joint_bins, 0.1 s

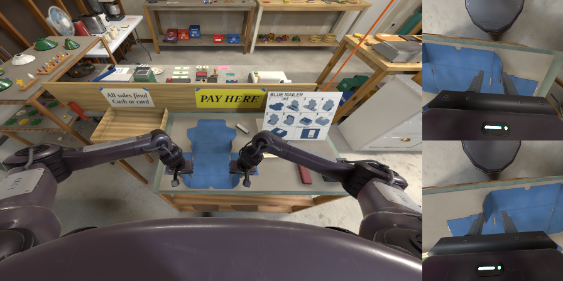R joints 45 42 -73 102 -73 -30 138, 385 -125 92, 1 14 -99, 1 99 14, 40. L joints 58 43 -90 103 -65 -22 142, 386 124 92, 0 -15 -99, 0 99 -15, 41. Torso joints 873. Base. Head 0 55. Camera 126 0 773, 57 0 -82, 0 -100 0

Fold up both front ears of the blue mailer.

126 125 129 127 133 130 126 92 126 125 130 127 132 130 127 93 128 128 128 128 128 128
